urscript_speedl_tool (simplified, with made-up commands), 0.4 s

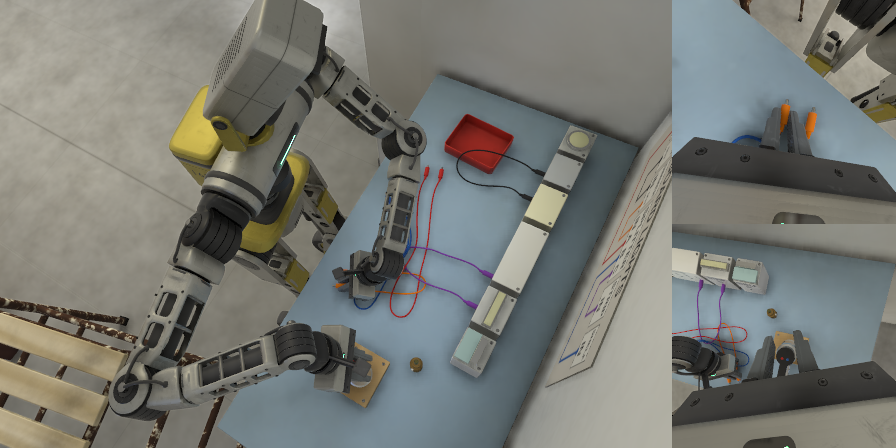R -89 1005 137, 45 89 -5, -12 0 -99, 27. L -161 1258 379, -58 82 3, 5 0 100, 11. Base. Camera 1274, -13 91 40, 99 14 0

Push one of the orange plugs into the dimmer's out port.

right: speedl(in_tool([0.000, 0.000, 0.000, 0.00, 0.00, 0.00]), a=5)
right: rq_move(193)
left: speedl(in_tool([0.006, -0.001, -0.031, 0.03, 0.00, -0.03]), a=5)
left: rq_move(255)
set_base([0.000, 0.000, 0.000])
